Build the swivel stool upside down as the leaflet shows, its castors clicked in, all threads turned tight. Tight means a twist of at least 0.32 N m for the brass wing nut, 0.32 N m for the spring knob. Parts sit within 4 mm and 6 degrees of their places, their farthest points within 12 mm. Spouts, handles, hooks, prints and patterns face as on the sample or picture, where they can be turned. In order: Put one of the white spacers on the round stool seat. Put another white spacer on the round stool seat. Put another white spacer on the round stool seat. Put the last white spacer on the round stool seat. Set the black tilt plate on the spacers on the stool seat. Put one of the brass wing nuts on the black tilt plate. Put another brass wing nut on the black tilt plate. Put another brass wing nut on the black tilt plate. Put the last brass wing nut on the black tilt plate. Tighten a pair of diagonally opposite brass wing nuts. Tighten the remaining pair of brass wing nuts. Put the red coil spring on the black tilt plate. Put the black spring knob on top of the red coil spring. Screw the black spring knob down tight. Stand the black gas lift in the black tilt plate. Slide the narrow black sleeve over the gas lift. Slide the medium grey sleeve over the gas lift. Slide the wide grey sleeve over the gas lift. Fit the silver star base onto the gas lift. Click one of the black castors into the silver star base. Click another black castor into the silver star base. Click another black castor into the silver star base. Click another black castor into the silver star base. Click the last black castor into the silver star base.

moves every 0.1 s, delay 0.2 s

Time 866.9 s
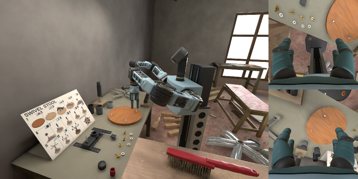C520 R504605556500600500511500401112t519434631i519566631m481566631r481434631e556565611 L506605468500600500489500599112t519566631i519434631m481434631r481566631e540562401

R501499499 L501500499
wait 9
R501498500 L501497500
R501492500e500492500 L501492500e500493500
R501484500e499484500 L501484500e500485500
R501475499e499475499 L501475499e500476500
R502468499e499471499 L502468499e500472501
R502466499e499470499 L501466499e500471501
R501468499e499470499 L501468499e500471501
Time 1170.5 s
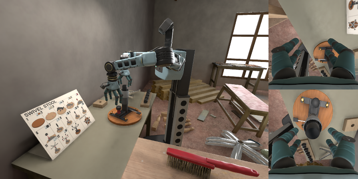C520 R485588531500600502409500542078t519453631i519547631m481547631r481453631e493536606 L471593446500600501422500563075t519546631i519455631m481454632r481545631e544520427

R489503581500514500500t500496500i500504500m500504500r500496500
R489512582500515500500
R489519582501515500500t500496500i500504500m500504500r500496500 L501500500
R489525580501515500500
R489529579501515500500t500497500i500504500m500503500r500497500e541508557
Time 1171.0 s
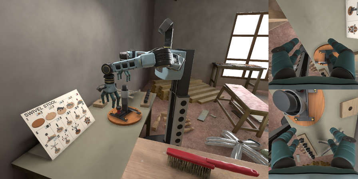C520 R481586559500600500418500557087t519448631i519551631m481552632r481448632e499535630 L469595442500600500422500563075t519546631i519455631m481454632r481545631e543522428

R490533578501515500500e543505551
R490535577501514500500t500497500i500504500m500504500r500496500
R490538575501514500500
R491541573501514500500t499497500i500503500m500504500r500496500
R490543572500515501500i500502500
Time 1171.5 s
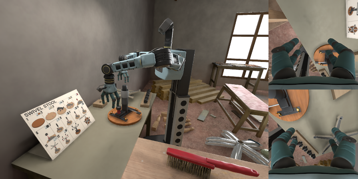C520 R476599590500600501431500572097t519444631i519556631m481556632r481444632e516538652 L469595442500600500422500563075t519546631i519455631m481454632r481545631e543522428

R491544571500515501500t500497500i500503500m500503500r500497500
R491546570500515501500
R491547568501515501500t500497500i500503500m500503500r500497500
R491549567501515501500
R491549566501514501500t500497500i500503500m500503500r500497500
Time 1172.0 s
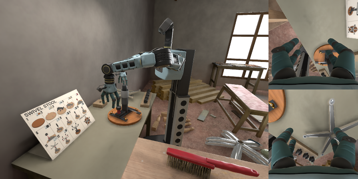C520 R472616618500600500447500585105t519440631i519561631m481561631r481439631e530540662 L469595442500600500422500563075t519546631i519455631m481454632r481545631e542522428

R491550566500514501500
R491550565500514501500t500497500i500503500m500503500r500497500
R491547561500513501500
R492542554501512501500t500498500i500502500
R494532542501510501500
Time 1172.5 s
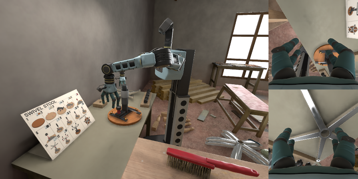C520 R469636644501600499465501594112t519435631i519565631m481565631r481435631e533544664 L469595442500600500422500563075t519546631i519455631m481454632r481545631e542522428

R496522529501507501500
R498513516
R501507507
hold
hold
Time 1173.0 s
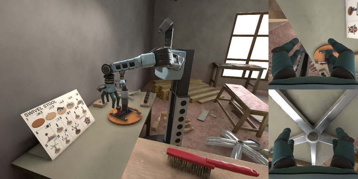C520 R467647659500600500476500597112t519434631i519566631m481566631r481434631e530548661 L469595442500600500422500563075t519546631i519455631m481454632r481545631e542522428

hold
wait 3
R500499498
hold
hold
R501499499
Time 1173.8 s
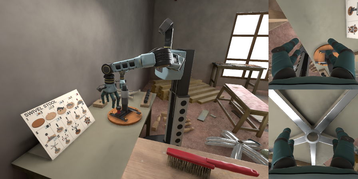C520 R467648659500600500476500597112t519434631i519566631m481566631r481434631e530549661 L469595442500600500422500563075t519546631i519455631m481454632r481545631e542522428

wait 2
R501503499
R501508499e495502496
R501515499e490505493
R501520500
R501524500
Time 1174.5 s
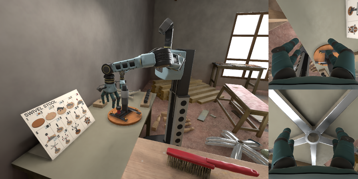C520 R467650658500600500476500597112t519434631i519566631m481566631r481434631e529549661 L469595442500600500422500563075t519546631i519455631m481454632r481545631e542522428

R502524500
R501521500
R501517500
R501512500
R501510499
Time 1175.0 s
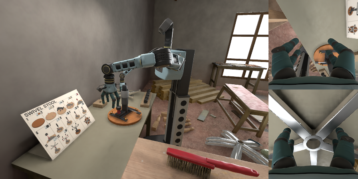C520 R467659658500600500476500597112t519434631i519566631m481566631r481434631e526553657 L469595442500600500422500563075t519546631i519455631m481454632r481545631e542522428

hold
hold
R501501500t500501500
Rm500495500r500505500
hold
hold
